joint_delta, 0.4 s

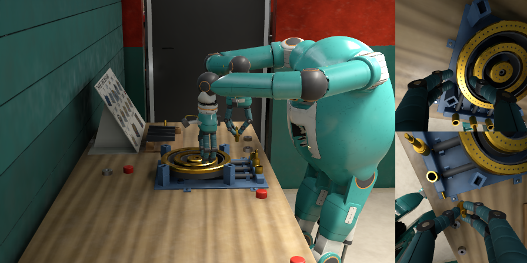R joints 83 38 -63 112 84 -98 123, 368 -33 113, 1 0 -100, 84 -54 1, 1, tips 0 -9 145, 12 12 147, -12 6 146. L joints 89 46 -73 70 -87 84 -52, 571 162 102, 1 -8 -100, -9 -99 8, 29, tips 0 24 146, 12 -23 147, -12 -23 146. Torso joints 482. Base. Camera 1129 1587 628, -34 -90 -28, -94 35 0

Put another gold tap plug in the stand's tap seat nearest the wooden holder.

R541370476428488502454499t500504498i500495499m500500500 L500500500500500500501501t500500500i500500500m500500500
